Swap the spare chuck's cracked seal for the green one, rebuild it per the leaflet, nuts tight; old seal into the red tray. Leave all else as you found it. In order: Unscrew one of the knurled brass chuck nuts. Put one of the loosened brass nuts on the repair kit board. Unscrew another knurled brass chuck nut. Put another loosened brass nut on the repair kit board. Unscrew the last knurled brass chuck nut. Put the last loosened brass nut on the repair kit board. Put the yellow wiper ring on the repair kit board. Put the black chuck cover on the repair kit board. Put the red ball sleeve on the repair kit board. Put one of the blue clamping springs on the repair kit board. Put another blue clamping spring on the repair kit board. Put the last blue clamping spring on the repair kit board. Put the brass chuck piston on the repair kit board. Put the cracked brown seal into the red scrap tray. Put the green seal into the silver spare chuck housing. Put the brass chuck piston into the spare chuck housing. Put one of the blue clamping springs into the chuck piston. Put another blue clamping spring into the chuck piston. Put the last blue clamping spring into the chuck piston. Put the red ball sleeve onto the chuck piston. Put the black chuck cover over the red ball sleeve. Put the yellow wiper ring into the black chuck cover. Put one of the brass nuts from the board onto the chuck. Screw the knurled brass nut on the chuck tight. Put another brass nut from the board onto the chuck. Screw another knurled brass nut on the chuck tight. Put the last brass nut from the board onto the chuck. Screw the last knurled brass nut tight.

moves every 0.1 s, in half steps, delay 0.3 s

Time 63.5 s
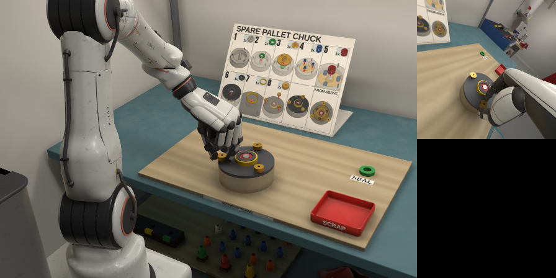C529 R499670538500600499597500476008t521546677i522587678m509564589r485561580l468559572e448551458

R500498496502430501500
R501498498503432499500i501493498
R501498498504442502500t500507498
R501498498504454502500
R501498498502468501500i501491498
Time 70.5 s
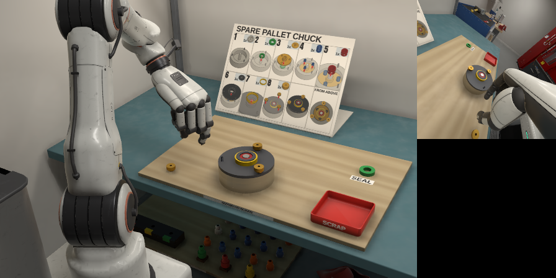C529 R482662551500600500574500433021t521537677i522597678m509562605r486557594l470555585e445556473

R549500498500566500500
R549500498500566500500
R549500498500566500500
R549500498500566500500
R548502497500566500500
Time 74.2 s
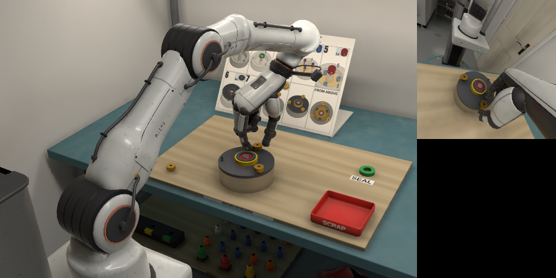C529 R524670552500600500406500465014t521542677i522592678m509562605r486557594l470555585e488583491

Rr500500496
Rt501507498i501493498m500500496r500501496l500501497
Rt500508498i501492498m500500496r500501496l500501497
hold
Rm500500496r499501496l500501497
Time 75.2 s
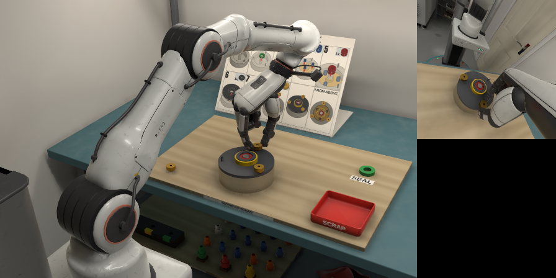C529 R524670552500600500406500465007t521546676i522587678m510562591r486558581l469558574e488583491

hold
R499498497500492500500t501509498i501492498r499501499
R499498497500484500500
R499500497500474500500
R497500496500462500500i502491498
R496498498498448499500
R496498498498438499500
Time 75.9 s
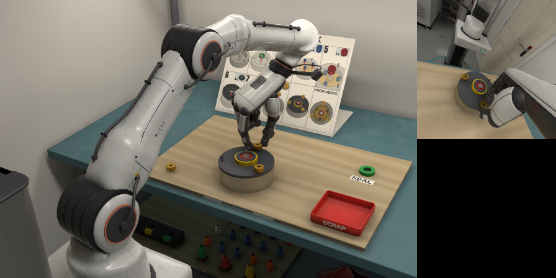C529 R524670551500600500409500459008t521546676i522587678m510564589r485561580l469560572e488583491

R499500497498434499500
R499498497498432499500
R499498497496430498500
R497498496496430498500
R497500496498432499500
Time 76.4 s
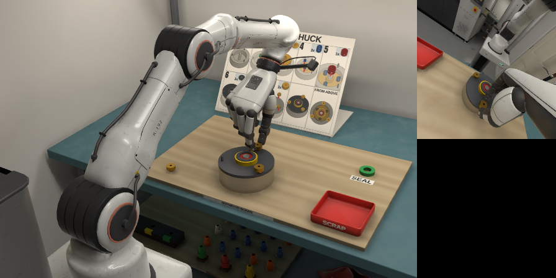C529 R523670551499600501439501421008t522546676i523587678m510564589r485561579l469560572e483585496

R500498496499430497500
R500498496499432497500
R500498496498434499500
R500498496498432499500
R500498496501432498500
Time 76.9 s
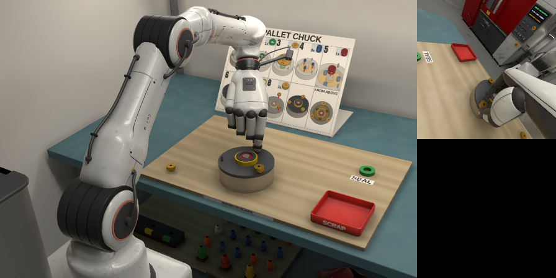C529 R523670551499600500501500400008t522546676i523587678m510564589r485561579l469560572e473577495

R500498496501434498500
R499498497501434498500
R499498497501432498500
R500498496501432498500
R502498496500434500500
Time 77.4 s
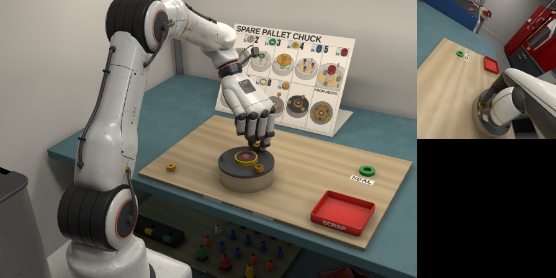C529 R523670551500600500561500421008t522546676i523587678m510564589r485561579l469560572e463566486

R502498496502432501500
R500498496503434499500
R500498496503436499500
R501498498503444499500
R501498498503456499500
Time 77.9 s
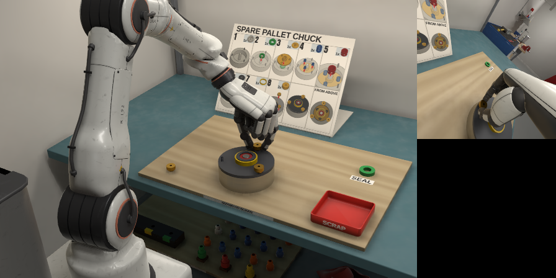C529 R524670550499600499597500474008t522546676i523587678m510564589r485561579l469560572e457556470

R499498497503470499500
R499498497502480501500
R501498498502490501500
R501498498
hold
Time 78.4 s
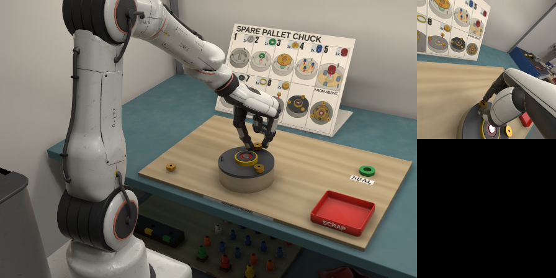C529 R524670550501600499598500521008t522546676i523588678m510564589r485561579l469560572e454552459

hold
Rt500504499i500495499
Rt500501500i500500501
Rt500499500i500501500
Rt500498500i500501500
Rt500498500i500502499
Rt500497500i500503500
Rt500493500i500507500m500499506r500500504l501497503
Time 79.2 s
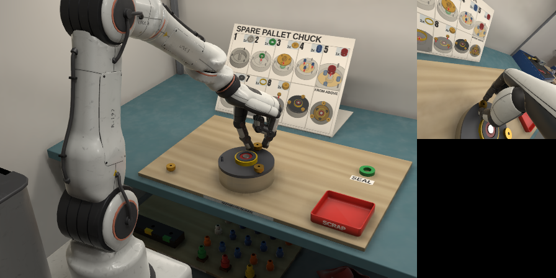C529 R524670550500600500597500525010t522545677i522589679m510564589r485561579l469560572e453552458

Rt500493500i499506500r500498505l500498504
Rm499498511r500497510l501497508
Rm499497507l501500505
Rm500498506r500500505l501500503
Rm500500503r500500503l501500502
R499492497500506500500m500500503r500500503l500500502
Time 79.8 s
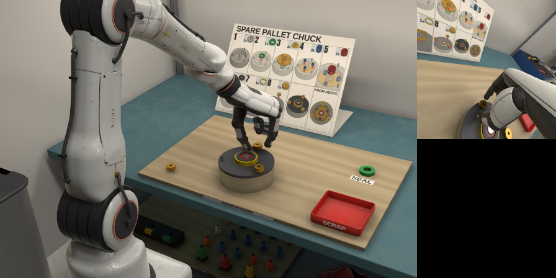C529 R524670550500600500597500525021t522537677i522597678m509562596r485558585l469557577e453552458

R499484497500518500500m500501503l500500502
R498480499500536500500r500499502l500500502
R498488499500554500500m500501502
R500494500500574500500m499501502
R500498500498590499500l501499501
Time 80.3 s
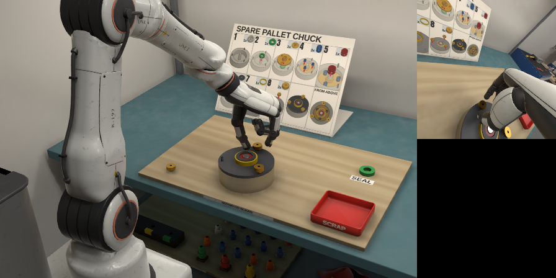C529 R524668550500600500598500519021t522537677i522597679m509560603r485558592l469556582e453552458

R497500501497598501500
R497502501497602501500
R498502499499602502500
R500502500499602502500
R500502500498602504500
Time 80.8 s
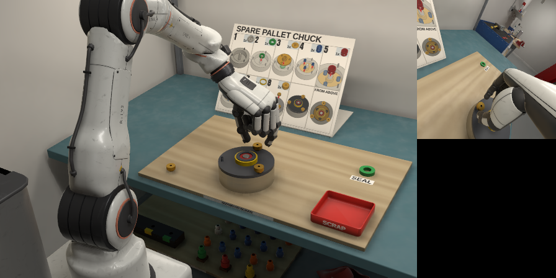C529 R523666550501600501587500450021t522537677i522597679m509561605r486557594l469555584e458558474

R500504500498600504500
R501502498501598503500
R501502498501602503500
R501502498501600503500
R503502499501602503500
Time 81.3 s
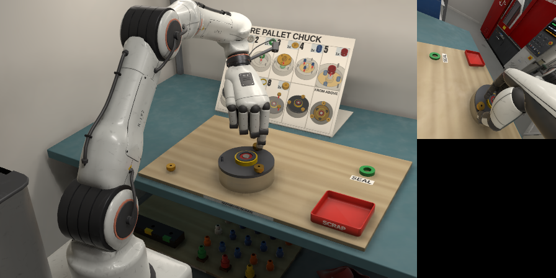C529 R523666551501600500510500400021t522537677i522597679m509561605r486557594l470555584e470575493

R503500499502594501500t500505500i500493500
R502498496504582502500t500511500i501488500
R500504496504562502500t500503500i500495499m500500499
R502514496504546502500t499500500i500497499m500501500
R501518498504526502500t500503500i500497500
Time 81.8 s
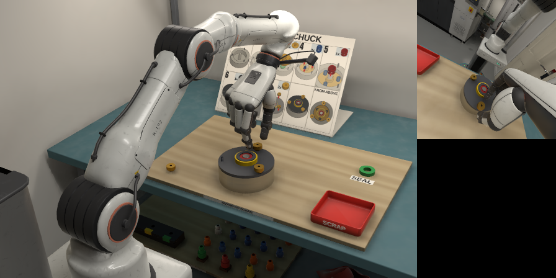C529 R523667552501600499425500434020t522537677i522596679m509561605r486557594l470555584e485585495

R501512498t500503500i500497500
R499504497503502499500t501506498i501493498m500500497r500501497l501501498
Rt501507497i501492497m500500495r500500496l501501496
R501500498502496501500r500500496
R501498498502488501500t501508498i501492498m500500495r500500496l501501496
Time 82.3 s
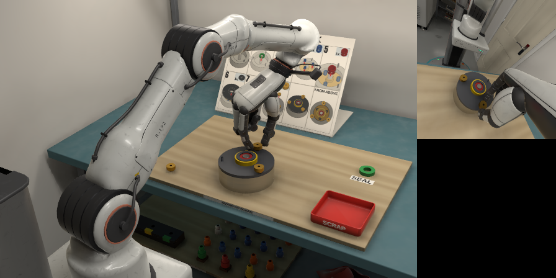C529 R523670552500600499407500464009t521544677i522588679m509562605r486557594l470555584e488583491

R501498498500478500500m500500496r500500496l501501497
R499498497500468500500m500500496r500501496l501501497
R499498497500456500500t500507499m500500496r500501496l500501497
R499498497501444498500
R499498497499434497500m500500496r500501496l500501497
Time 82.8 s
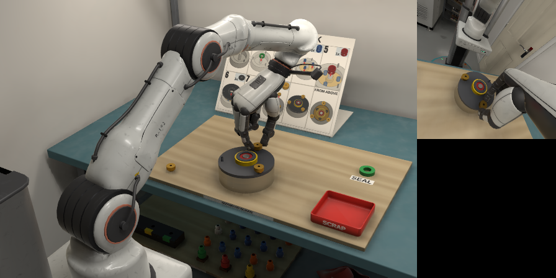C529 R523670551500600500410500457008t522545676i522587678m509563598r486557588l470557578e488584492

R499498497496432498500m500500496r500501496l500501497
R498498499496432498500
R499498497498430499500m500501497r500502498
R499498497498430499500
R499498497498430499500
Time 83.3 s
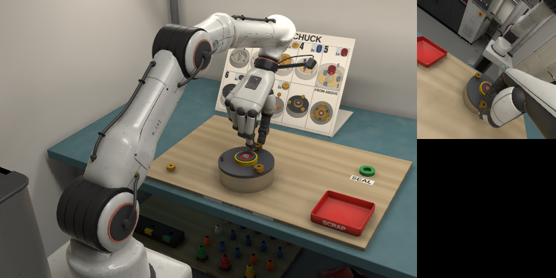C529 R523670551500600501444501417008t522545676i522587678m509563592r486558582l469559574e482584496

R499498497499430497500m500500499r499502499l500500499
R499498497499432497500
R499498497499430497500
R499498497499430497500
R499498497501430498500
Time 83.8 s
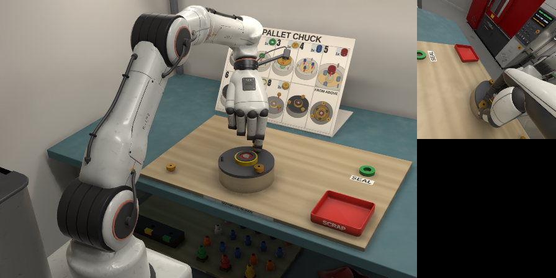C529 R523670551499600500506500400008t522546676i522587678m509564589r486560580l469559573e472576495

R499498497500432500500
R499498497500432500500
R499498497501432498500
R499498497501430498500
R499498497501430498500
